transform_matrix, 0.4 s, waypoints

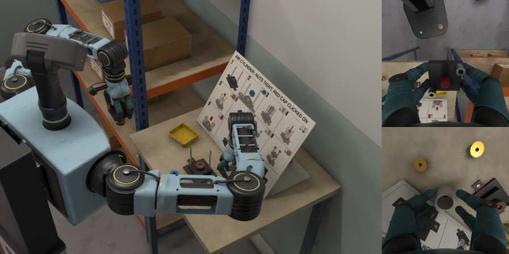R 492 -230 56, 0 0 -100, -51 86 0, 38, tips 19 -27 131, 19 27 131, -19 28 131, -19 -28 131. L 330 133 195, 0 0 -100, 25 97 0, 52, tips 19 33 131, 19 -35 131, -19 -35 131, -19 34 131. Base. Camera -340 -859 1255, 51 51 -69, 71 -70 1
right matrix: -0.863 -0.506 -0.001 0.492 -0.506 0.863 0.001 -0.230 0.001 0.002 -1.000 0.056; gripper: 0.038; thumb: 0.019 -0.027 0.131; index: 0.019 0.027 0.131; middle: -0.019 0.028 0.131; ring: -0.019 -0.028 0.131
left matrix: -0.967 0.253 -0.005 0.330 0.253 0.967 -0.001 0.133 0.004 -0.002 -1.000 0.195; gripper: 0.052; thumb: 0.019 0.033 0.131; index: 0.019 -0.035 0.131; middle: -0.019 -0.035 0.131; ring: -0.019 0.034 0.131
base: 0.000 0.000 0.000

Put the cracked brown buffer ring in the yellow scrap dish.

right matrix: -0.941 -0.338 0.010 0.488 -0.338 0.941 0.005 -0.206 -0.011 0.002 -1.000 0.138; index: 0.019 0.028 0.131
left matrix: -0.967 0.253 -0.004 0.329 0.253 0.967 0.000 0.133 0.004 -0.001 -1.000 0.195; gripper: 0.037; thumb: 0.019 0.018 0.128; index: 0.019 -0.010 0.125; middle: -0.019 -0.009 0.125; ring: -0.019 0.010 0.125
